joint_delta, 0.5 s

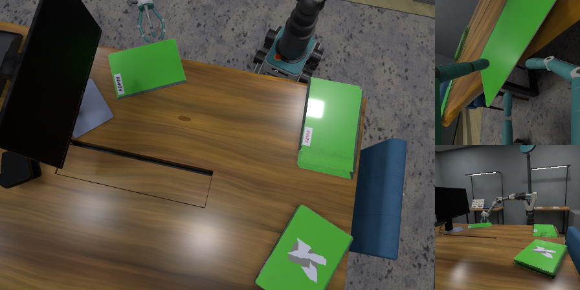R joints 23 86 -73 61 24 72 -137, 491 -611 15, 69 64 -33, -25 -22 -94, 64, tips 0 -39 200, 33 19 200, -33 19 200. Torso joints 257. Base. Camera 1159 64 1418, -22 -11 -97, -45 89 1

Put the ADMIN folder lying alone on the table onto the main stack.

R517468519516490460498501t500500500i500499500m500500500 B500500500
